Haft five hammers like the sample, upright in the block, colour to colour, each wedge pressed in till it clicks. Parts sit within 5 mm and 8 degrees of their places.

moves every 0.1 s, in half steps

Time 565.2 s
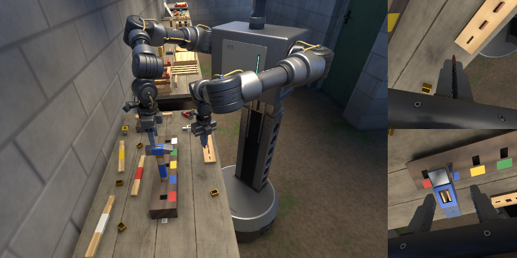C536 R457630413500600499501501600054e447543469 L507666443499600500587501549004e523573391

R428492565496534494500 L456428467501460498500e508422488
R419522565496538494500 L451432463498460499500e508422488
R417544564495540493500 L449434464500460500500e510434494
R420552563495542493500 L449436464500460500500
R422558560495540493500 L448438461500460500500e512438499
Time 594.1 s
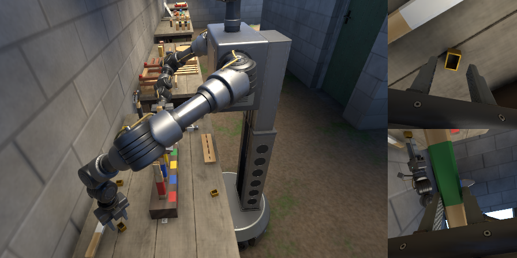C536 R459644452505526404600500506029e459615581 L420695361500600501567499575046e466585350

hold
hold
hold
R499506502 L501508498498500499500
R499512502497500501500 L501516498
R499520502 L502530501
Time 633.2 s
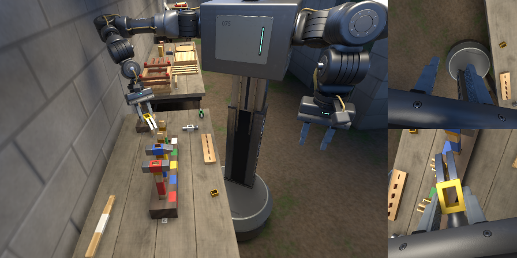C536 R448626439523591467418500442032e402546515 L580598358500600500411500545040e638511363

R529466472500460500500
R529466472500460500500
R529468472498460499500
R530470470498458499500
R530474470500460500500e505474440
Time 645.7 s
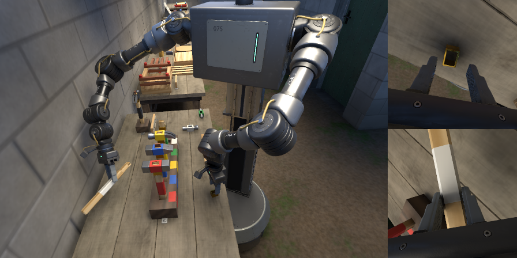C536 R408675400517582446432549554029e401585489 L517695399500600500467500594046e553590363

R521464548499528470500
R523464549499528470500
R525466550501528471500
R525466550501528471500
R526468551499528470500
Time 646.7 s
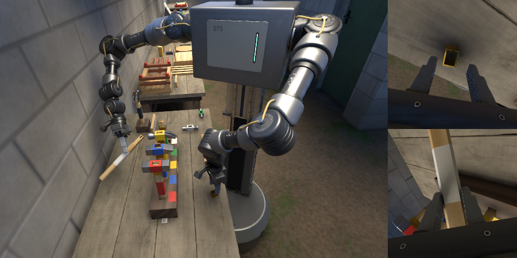C536 R421658425526571434499568573029e400570518 L517695399500600500467500594046e553590363

R529474550499528470500
R529474550499528470500
R531476551500528473500
R531476551500528473500
R531478551501528471500
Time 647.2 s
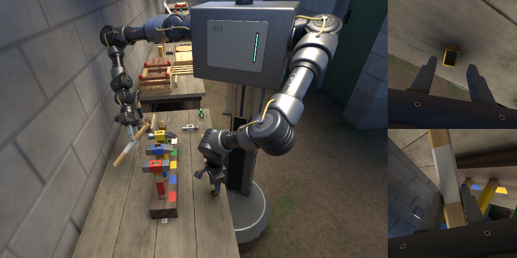C536 R429652438526564428534564569029e401560527 L518695399500600500467501594046e553590363

R532478549499528470500
R534480550499530470500
R534480550501530471500
R534482550501528471500
R534482550501528471500
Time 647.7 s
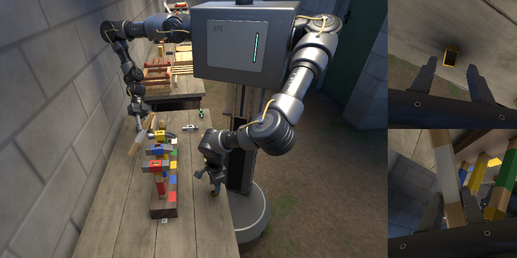C536 R437647451522558421566550556029e402553531 L518695399500600500467501594046e553590363

R536484549499528470500
R535484546498528472500
R536486549498528472500
R536488549501530471500
R539490548501528471500
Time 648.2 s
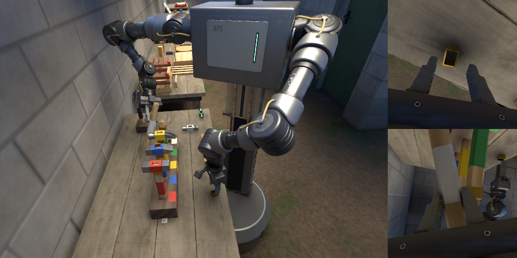C536 R447644464515553417589530535029e404555534 L518695399500600500467501594046e553590363

R539490548501528471500
R539492548501528471500
R539496543501528471500
R538502536500528473500
R530506526498524477500
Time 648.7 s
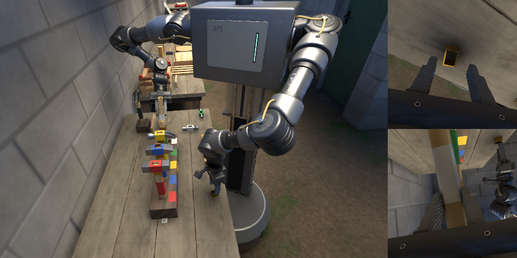C536 R456643475506551414599506511029e408563538 L518695399500600500467501594046e553590363

R518508513499516484500
R508508502500510491500
hold
hold
hold
R498504499 L501508498
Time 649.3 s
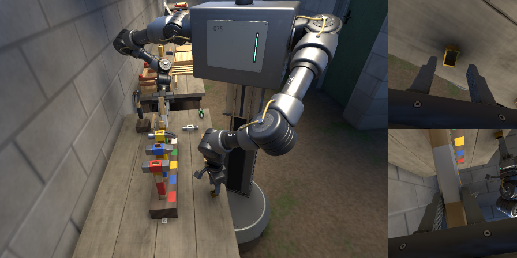C536 R458644476504550414600501505029e410568540 L518695399500600499467501594046e553590363

R499510497e497510492 L500518496
R500520496499500497500 L498532495502500501500
R500526496 L498542495
R500538500 L499538497
R500546500 L500526500500498500460
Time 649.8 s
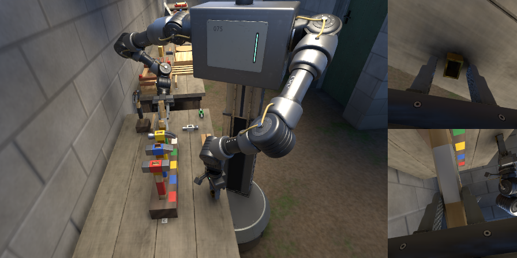C536 R458649475505550413600499505029e411573539 L517702398500600500467500594046e554594366

R500554500 L501514503500498500460
R500554500 L500506500499500502460
R502544501 L500502500499500502460
R502530501 L500500500500500500471
R500514500
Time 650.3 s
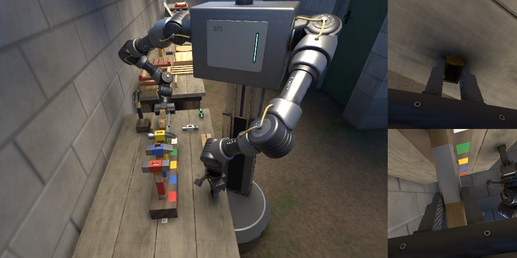C536 R458662475505550413600500505029e415581539 L517704398500600500466500594022e554596367

R500504500502500501523 L500498500
L500490500
R499500502 L501476498
L500452496
R501498503 L500428491
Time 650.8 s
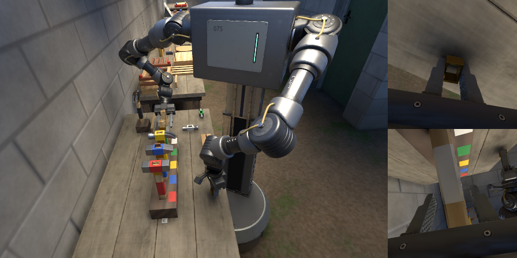C536 R458663475504550414600500505052e415582539 L517699398499600500466500594022e554593364

R500494509 L500410487
R501488521 L500402482
R509476540 L498398477
R522468555 L498400472
R547474550 L499408470e502424470
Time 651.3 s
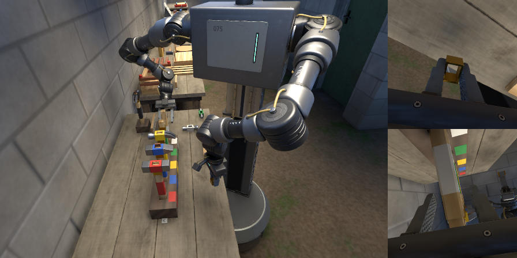C536 R459659481504551414600500505052e415578542 L517677394499600500466500594022e555576355

R571488532 L499422470
R581510504504496502500 L499446475
R575526479511492505500 L499470484
R559532466518486509500 L500488491
R544532468526482511500 L500498496
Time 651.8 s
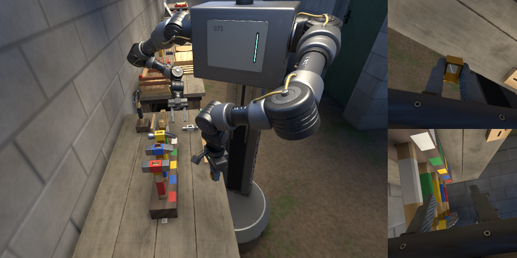C536 R477661483507556418599503510052e422588544 L516662388500600500466500594022e556565351

R534528472531480513500
R530526470531478513500
R528524469531478513500e495528469
R525524468531478513500
R525524468533478514500
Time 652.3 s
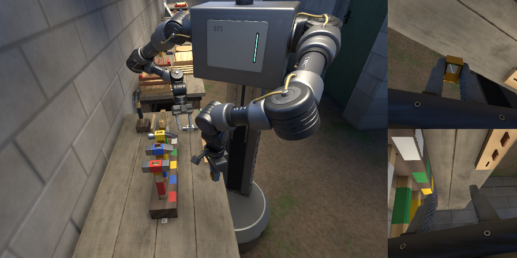C536 R484667476512576436596509528052e421594538 L516662388500600500466500594022e556565351

R523524467533478514500
R522524469533480514500
R520526468532480516500
R521526470533478514500
R519526471533478514500
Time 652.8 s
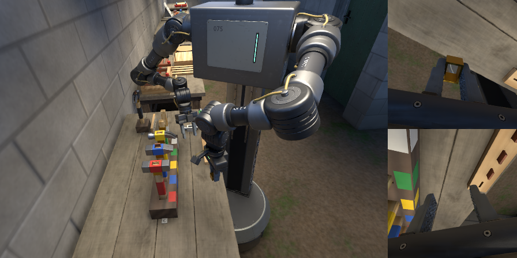C536 R491674467511593465586509551052e427609526 L516662388500600500466500594022e556565351

R515526469532480516500e542568436
R517526470531480513500e553566437
R519526471531480513500e549558432
R515524474529480514500
R510516480522486511500
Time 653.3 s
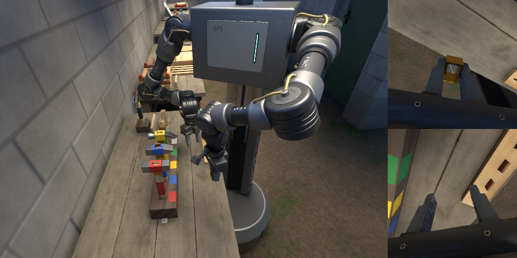C536 R495681459503600493574503567052e438624509 L516662388500600500466500594022e556565351

R506510487515492505500
R504506495508496502500
hold
R500500500
hold
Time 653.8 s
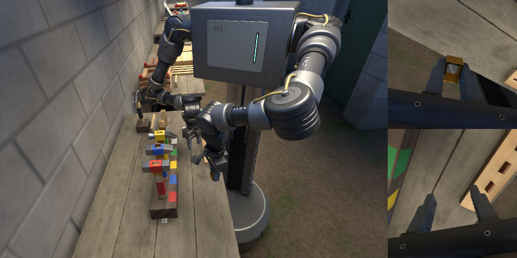C536 R496682457501600500571500570052e442627505 L516662388500600500466500594022e556565351

hold
B496500496
B485500483
B470501465
R502498510499500502500 L500496509 B457502448
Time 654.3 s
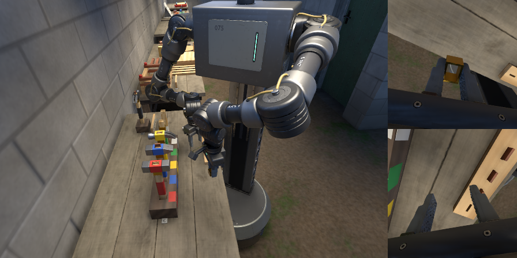C536 R498683468501600501576499565052e447627516 L514663397500600501473499596022e553565356

B449503439
B446503438
B449503442
B457502452
B470501467
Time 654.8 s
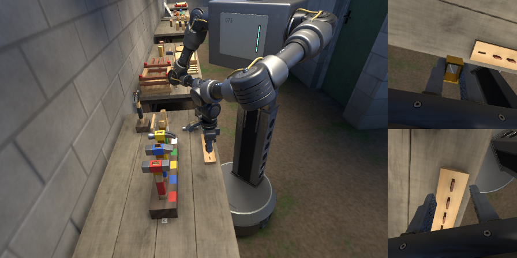C536 R513682503500600500588500547052e472627561 L513662431500600500494500600022e541565382

B486500485
R496502494 L496502494 B496500490
R495502491 L497504492 B496500480
L497502496 B492501463
R504498506 B487501448
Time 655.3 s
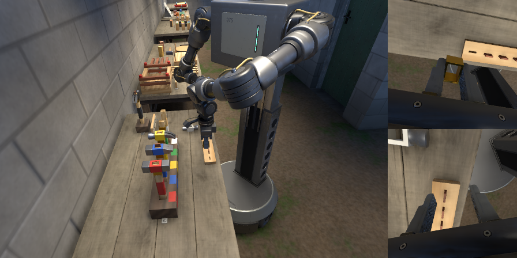C536 R516682510500600501592500539052e481627573 L509663438500600501503499600022e535565389

B484501439
B483501434
B483501432
B484501436
L501500498 B485501444
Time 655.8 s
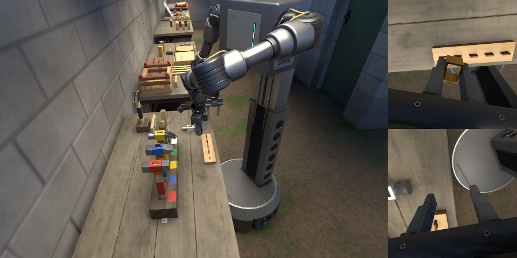C536 R526682531500600500599500515052e507627599 L502663462500600500527500596022e514565408

B488501455
B493501471
L499500497 B497501487
L497502492
hold
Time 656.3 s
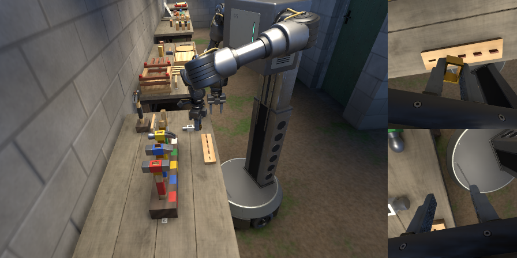C536 R530682536500600500600500508052e519627608 L501662469500600500534500594022e508565416

hold
R502500501
hold
hold
hold
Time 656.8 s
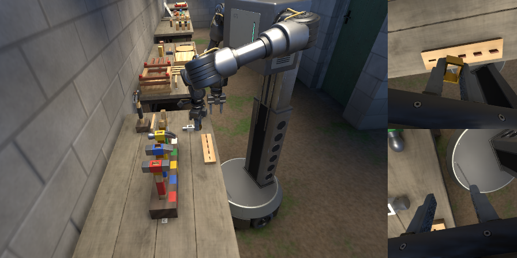C536 R530682536500600500600500508052e519627607 L502662470500600500534500594022e508565416

R495500497499506502504 L490486497500496500500 B500500500
R489498495496512503500 L477470498500492500500
R479496492496522505500 L452446499500486500500
R472496489493530505500 L433430501500480500500
R465496485492536507500 L418422504500478500500
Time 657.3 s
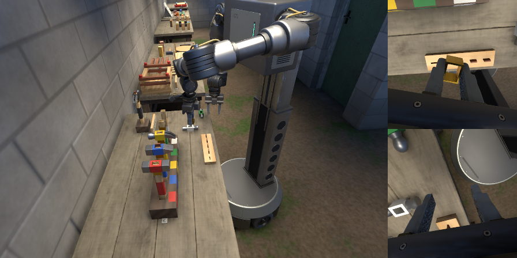C536 R526682534496600496599503490056e518627607 L491651469500600500523500597022e507558416

R466496483492538507500 L412426511500476500500e480426537
R464496482492538507500 L408428520500476500500e480424550
R463498484492538507500 L407434526500476500500
R463498484489538508500 L405446527500476500500
R463498484489538508500 L407460521499478502500
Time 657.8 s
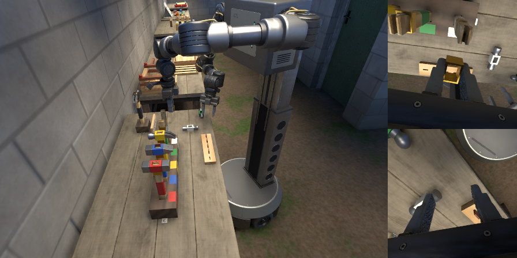C536 R516681530487599491590508457056e515626606 L467634475500600500502500600022e502543429

R463498484492538507500e469494490 L425478512499484502500
R461498483492538507500e462492486 L448492506499490502500
R463500484491538509500 L473500500
R462500486492540507500 L492500498500498500500
R464502487492540507500 L501500498
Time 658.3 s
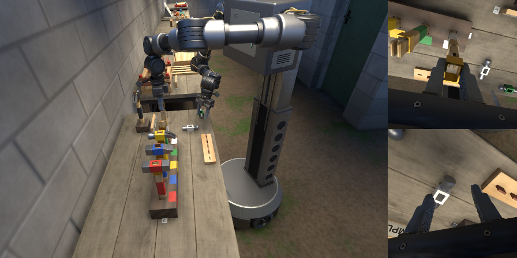C536 R507681527478597490571509430056e507625603 L457632476500600500495500600022e501542439

R466504488490538506500
R463506489489538508500
R463508489492538507500
R463510489492538507500
R465512490492540507500
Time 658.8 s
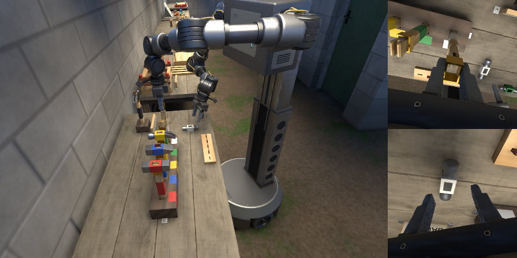C536 R498683524469595492543507410056e500623598 L457632476500600500495500600022e501542439

R468516493491538509500
R468518498491538509500
R469526500492536507500
R472530502493532505500
R480530504494522504500
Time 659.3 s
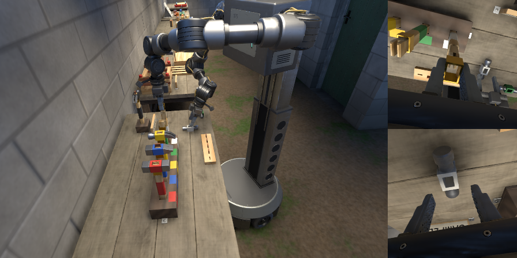C536 R489690523460592498509501400056e499624593 L457632476500600500495500600022e501542439

R487524505496512503500
R494514504499506502500
hold
hold
hold
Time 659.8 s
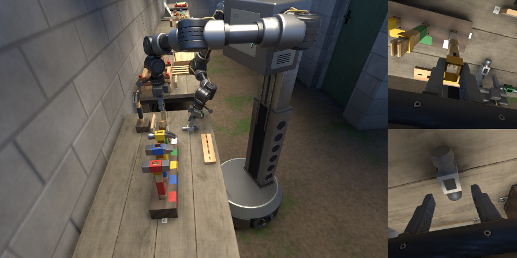C536 R488692524459591498505500400056e504626594 L457632476500600500495500600022e501542439

hold
R502508501 L504504502
R502520501 L503510504499500502500
R504536502 L503518504
R504546502 L503524504501500503500
